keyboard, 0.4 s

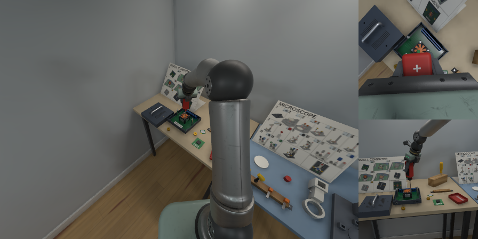R 41 515 671, -7 90 44, 99 0 15, 42. Head -5 46. Camera 740, 0 72 70, 100 0 0

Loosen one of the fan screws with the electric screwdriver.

> x10
